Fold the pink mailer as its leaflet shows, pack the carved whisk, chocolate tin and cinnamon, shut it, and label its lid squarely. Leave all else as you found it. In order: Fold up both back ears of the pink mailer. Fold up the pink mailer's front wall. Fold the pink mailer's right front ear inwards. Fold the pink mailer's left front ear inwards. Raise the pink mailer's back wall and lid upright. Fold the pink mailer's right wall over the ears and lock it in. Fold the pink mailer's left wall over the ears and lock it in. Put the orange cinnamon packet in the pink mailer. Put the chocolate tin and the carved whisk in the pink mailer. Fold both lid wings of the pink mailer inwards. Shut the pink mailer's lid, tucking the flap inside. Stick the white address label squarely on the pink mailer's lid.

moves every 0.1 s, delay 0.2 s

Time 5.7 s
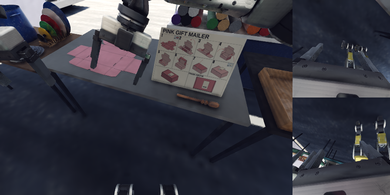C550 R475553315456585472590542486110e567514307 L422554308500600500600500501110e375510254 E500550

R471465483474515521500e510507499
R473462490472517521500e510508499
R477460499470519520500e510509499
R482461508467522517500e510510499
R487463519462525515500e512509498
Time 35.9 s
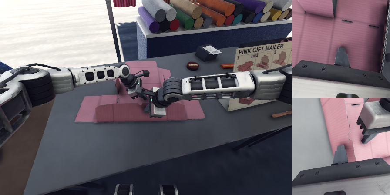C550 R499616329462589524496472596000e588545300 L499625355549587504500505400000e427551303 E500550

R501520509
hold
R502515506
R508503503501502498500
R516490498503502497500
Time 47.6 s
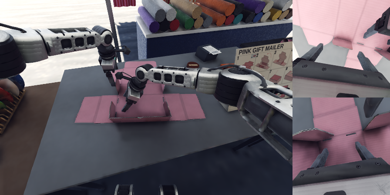C550 R470620341449586498496500600085e556553305 L457602372499599513504513401108e422531305 E500550

hold
hold
R497509498 L500514499
R494517497500499500500 L499529498
R495517497 L499539497
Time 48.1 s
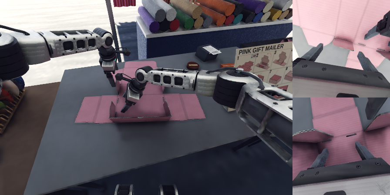C550 R470621341449586498496500600085e556554305 L457603373499599513504513401108e422531305 E500550

R498510499 L499537496
R500509500 L500527493
R500511500 L499515491
R500512500 L499501491498500500500
L500492489494500500500e497491501
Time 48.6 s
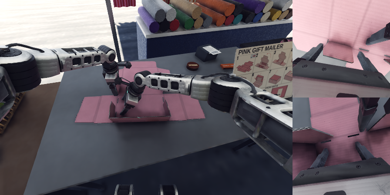C550 R468626341448585498495500600085e553557304 L457620371499599514504514401108e424541305 E500550

L501487486492500500500
L501484484491500500500
L501483480489500500500
L501483477488501500500
L501484473486501499500
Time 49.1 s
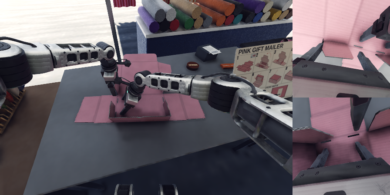C550 R468625341448585497495500600085e553557304 L457614367499600508505508400110e421536304 E500550

L500486471485500499500
L500491469485500500500
L501494469487501500500
L501500468489501500500e491495496
L500505468491500500500
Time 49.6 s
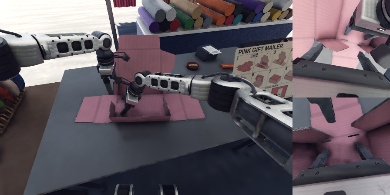C550 R468625341448585498495500600085e553557304 L457603356500600491505491401109e417531304 E500550

L500509472494500500500
L501513477498499500500
L501514484501499501500
L501515489502499501496
L501516495502500500500
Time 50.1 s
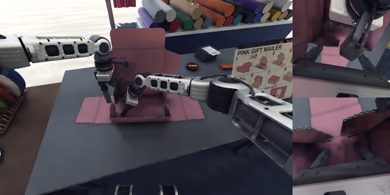C550 R468627341448585498495500600085e552558304 L458604343501599486505486401108e410530301 E500550

L500516498503501500468
L499518498503501501500
L499516497504500501472
hold
L499512492497501500500
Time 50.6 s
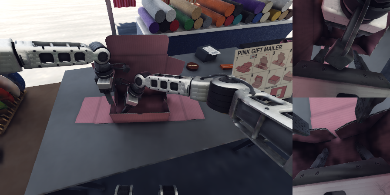C550 R467627341448585498495500600085e552558304 L459607342500600497507497400070e407530299 E500550

hold
hold
hold
R501497500
R503482500500500498489
R513465500501501495500
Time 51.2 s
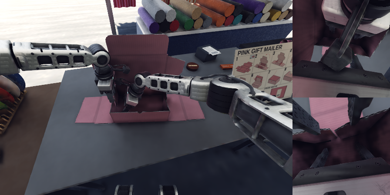C550 R468627341448585498495500600085e552558304 L459607342500600501507501400047e406531298 E500550

R528456500501500489476
R538454500500500486500e524457510
R542454500500501485488
R548460500499505485500
R554469500498510487493
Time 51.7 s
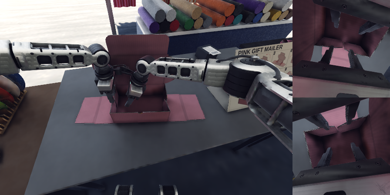C550 R478609341460592499496499600059e562545308 L459607341500600500507500400047e406530298 E500550

R560482501497518490500e540477492
R563493501496525494493e545485487
R564499501495528496500e545493483
R564501502496529496493e542493481
R564504501496529496500
